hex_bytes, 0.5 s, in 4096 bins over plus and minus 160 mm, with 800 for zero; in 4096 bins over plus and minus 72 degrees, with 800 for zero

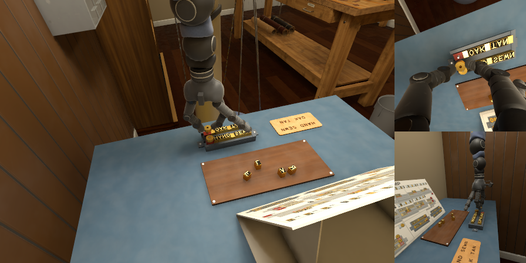R -13 451 506, 0 100 1, 98 0 -17, 70, tips 0 -20 177, 15 19 178, -15 125 156. Base. Camera 528, -7 68 73, 100 10 0

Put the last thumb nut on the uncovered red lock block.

89B7AC847800800800A42800800800800800800800800800800800800
